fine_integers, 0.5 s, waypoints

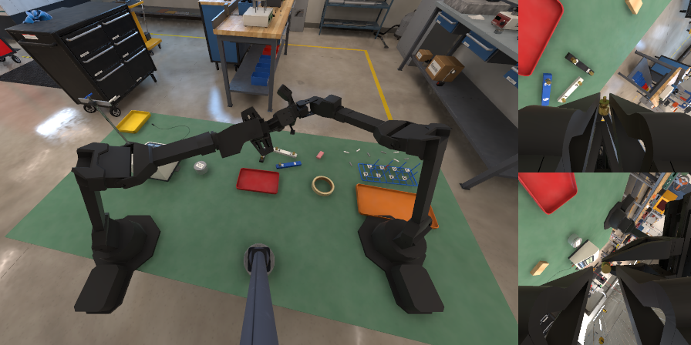R 406 -23 1074, -33 89 -30, -68 -1 73, 27. L 389 4 1071, 70 -4 -71, 65 44 61, 10. Head 0 55. Camera -88 0 1508, 57 0 -82, 0 -100 0
40626,-2291,107378,-11953,20610,17244,2666,38889,384,107077,12935,20472,4820,1045,2,9600

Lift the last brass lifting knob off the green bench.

40266,-1529,107163,-11969,20655,17190,2668,38888,358,107018,12893,20504,4799,63,-7,9597
